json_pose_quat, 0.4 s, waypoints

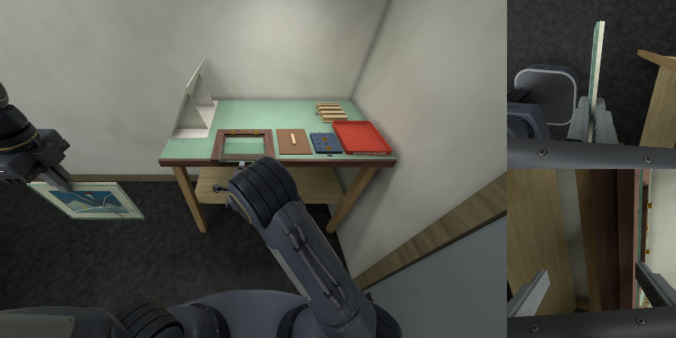R 601 49 846, 91 0 -42, 42 0 91, 101. L 330 439 1109, 0 0 -100, 100 0 0, 6. Base. Head 0 46. Camera 53 2 1450, 70 0 -72, 0 -100 0
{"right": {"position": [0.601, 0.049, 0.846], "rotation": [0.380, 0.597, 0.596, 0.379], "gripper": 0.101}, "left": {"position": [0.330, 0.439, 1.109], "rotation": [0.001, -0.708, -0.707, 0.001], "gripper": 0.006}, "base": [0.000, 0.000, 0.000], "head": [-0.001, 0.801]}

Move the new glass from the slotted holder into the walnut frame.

{"right": {"position": [0.613, 0.048, 0.844], "gripper": 0.100}, "left": {"position": [0.330, 0.439, 1.110], "rotation": [0.000, -0.708, -0.707, 0.001], "gripper": 0.000}, "head": [0.002, 0.800]}
